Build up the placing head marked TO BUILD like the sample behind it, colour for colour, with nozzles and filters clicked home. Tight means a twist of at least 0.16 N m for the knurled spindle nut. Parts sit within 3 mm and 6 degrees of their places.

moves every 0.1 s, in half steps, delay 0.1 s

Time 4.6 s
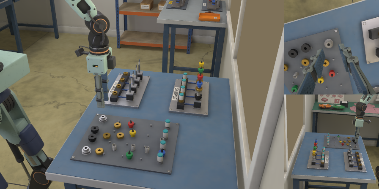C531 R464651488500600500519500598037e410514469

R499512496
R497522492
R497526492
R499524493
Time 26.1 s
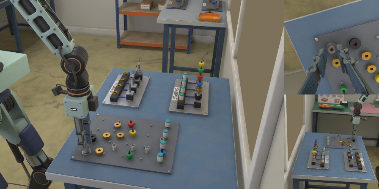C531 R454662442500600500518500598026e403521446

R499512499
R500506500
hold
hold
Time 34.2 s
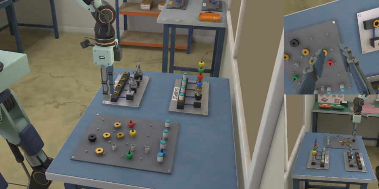C531 R468643484500600501518499598037e408513468

R461534403e483504461
R463538410e488508460
R467540417e494514460
R477538441e501516470
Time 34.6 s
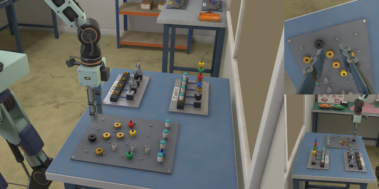C531 R460651464500600501518499598037e404514458

R486532463e507514482
R493518484e507508493
Re503502500
R500500500
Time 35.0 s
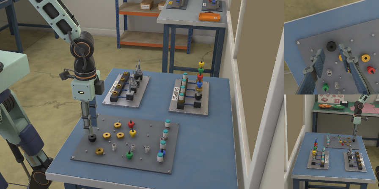C531 R457657457500600501518499598037e404517453

hold
hold
R500506500
R500514500
R500524500
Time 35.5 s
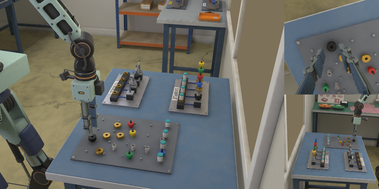C531 R457657457500600500518500598037e405517453

R501530501
R501528501
R499526501
R500520500
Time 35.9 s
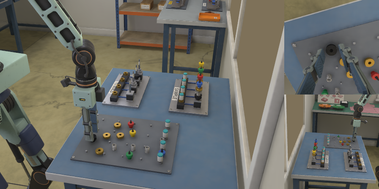C531 R457664457500600500518500598037e409520453

R500514500
R500506500
hold
hold
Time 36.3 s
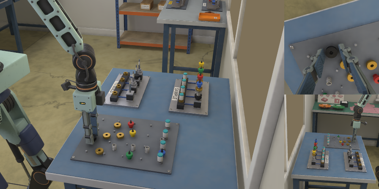C531 R457666457500600500518500598037e411522452

hold
R500500500500500500484
hold
hold
hold
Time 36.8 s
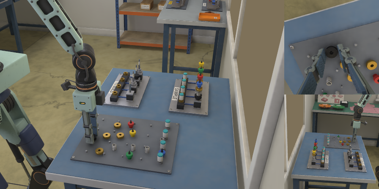C531 R457666457500600500518500598027e411522452

hold
R500500500500500500492
hold
hold
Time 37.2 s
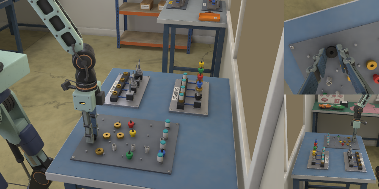C531 R457666457500600500518500598026e411522452

R503480503
R506458511
R516444538
R529442565
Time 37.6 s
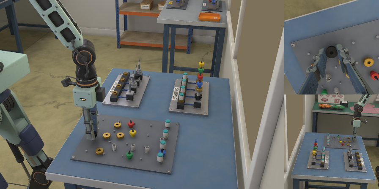C531 R458662458500600500518500598026e408519454

R537446582
R539450589e506488537
R539454592
R542458592
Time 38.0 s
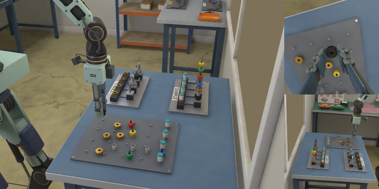C531 R464651472500600500518500598026e407515463

R543462593
R543466593
R542468595
R543470596
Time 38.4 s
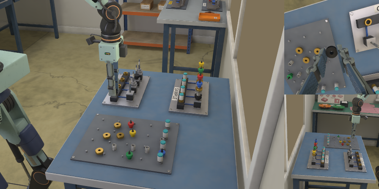C531 R475641495500600500518500598026e412515472

R542478595
R539486589e536524532
R530498566
R520510542
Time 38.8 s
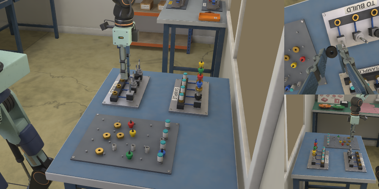C531 R484636515499600499518501598026e419519480

R509510520
hold
hold
hold
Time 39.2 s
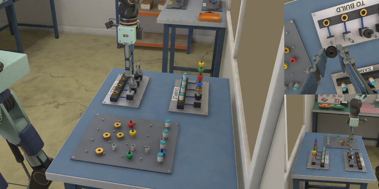C531 R487637521500600500518500598026e422521483

R501506499
R501510499
R500512500
R500514500
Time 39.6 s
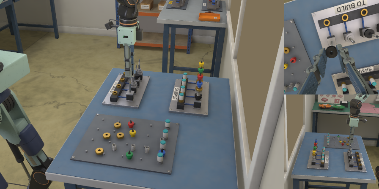C531 R487638521500600500518500598026e423522483

R500518500
R500524500
R500534500
R500542500
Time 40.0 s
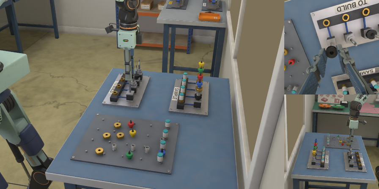C531 R487641521500600500518500598026e424523483

R500542500
R499540499
R499532499
R500526500
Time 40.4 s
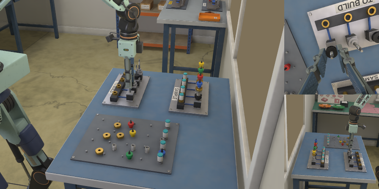C531 R487651521500600500518500598026e428527484

R500518500
R500512500
hold
hold
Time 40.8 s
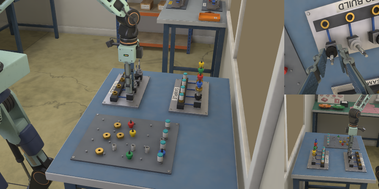C531 R487655521500600500518500598026e430529485

hold
R500500500500500500511
hold
hold
hold
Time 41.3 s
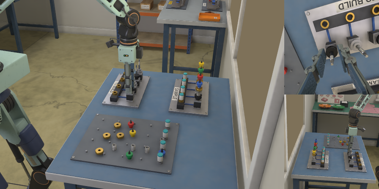C531 R487656521500600500518500598036e430529485

hold
hold
R500486500
R500470500
R500450500
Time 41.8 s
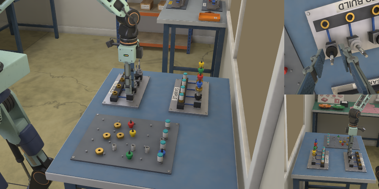C531 R487655521500600500518500598037e430529485

R500436497500498500500e476474487
R506432489500486500500
R513436473500474500500
R521458453500468500500
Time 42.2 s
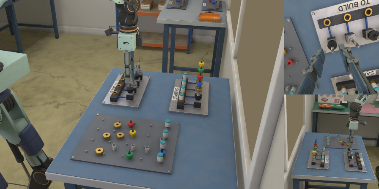C531 R487642520500600500514500599037e424523482

R529482433499466501500
R533500423499466501500
R535506425500466500500
R533510423500466500500
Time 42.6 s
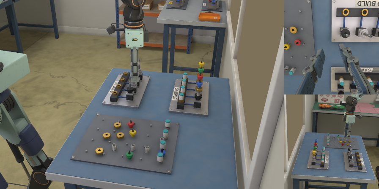C531 R493636507500600500488500599037e423524474

R532516425500466500500
R533520426500466500500
R533520426499466499500
R532522428499466499500e512538456
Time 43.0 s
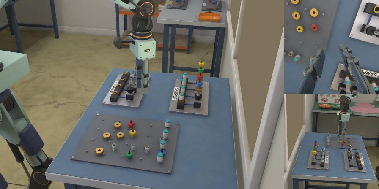C531 R500639490500600500463499593037e426530464

R532524428499466499500
R533526426499466499500
R532528428499466499500
R529530431500466500500
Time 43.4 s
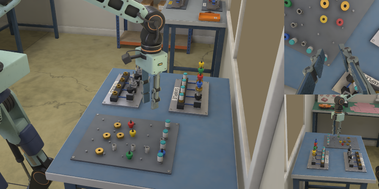C531 R507644474500600500440500580037e429539455

R529532431500466500500
R528534438499466499500
R524534448499466499500
R515530467499466499500
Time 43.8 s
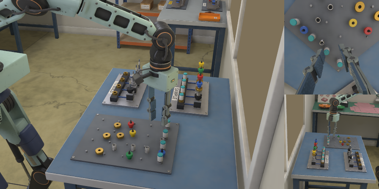C531 R513651459500600501421499562037e432550449

R510526482499468499500
R504512493499482499500
R501504499499494499500
hold
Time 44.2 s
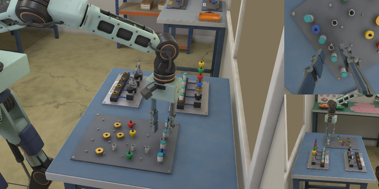C531 R516657454500600500410499544037e434556447

hold
R503506500500500500488
R503514500
R501522501
